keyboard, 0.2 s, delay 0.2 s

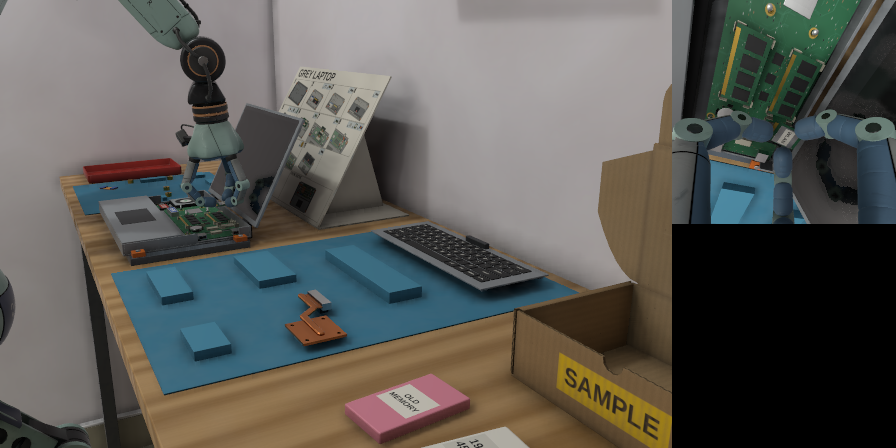R -203 294 1133, 7 100 4, 94 -8 33, 23, tips 0 -20 132, 18 9 133, -17 9 132. Base. Camera 345, 0 28 96, 100 2 0

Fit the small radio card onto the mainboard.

> d1 f1 s2 x16
